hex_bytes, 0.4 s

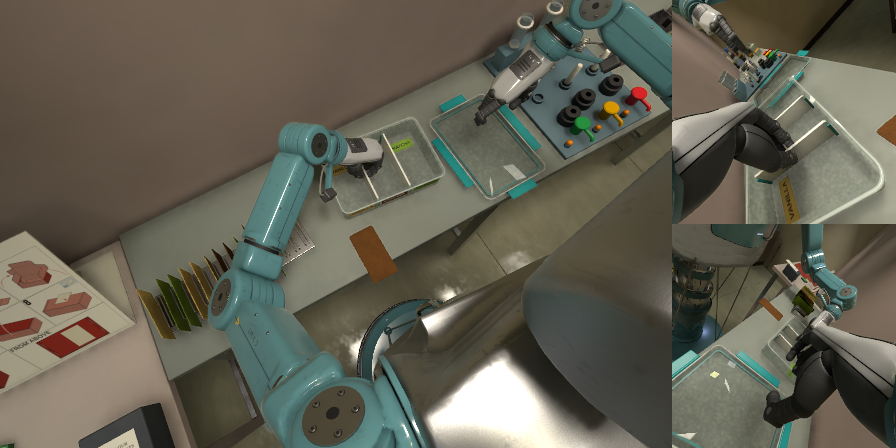R 283 645 447, 0 100 0, -88 0 -47, 36, tips 15 12 112, 15 82 113, 6 44 74. L 26 745 380, 3 100 5, -90 5 -43, 3, tips 15 -37 125, 22 -55 125, 4 -56 125. Base. Camera 786, -5 94 33, 100 5 0

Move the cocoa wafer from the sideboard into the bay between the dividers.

8008008008008008009EA800800800800800800800800800800800800800800800D9D7FE8418018007B97FF8007CA7FF800800800
